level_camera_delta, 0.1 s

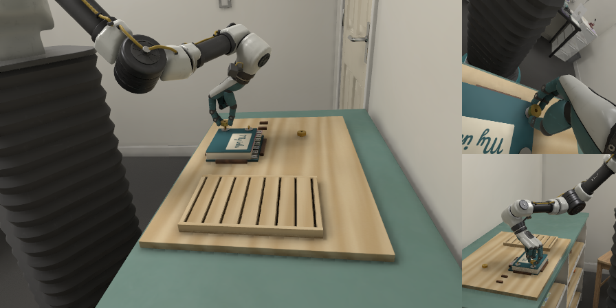R -50 328 932, 0 100 0, -90 0 44, 17, tips 15 28 125, 25 60 126, 6 59 125, -10 43 56, -22 42 51. Base. Camera 404, -4 43 90, 100 9 0

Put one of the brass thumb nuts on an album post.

R500503501500500500485t502518495i498490497m500493497r500500500l501499500 B500500500
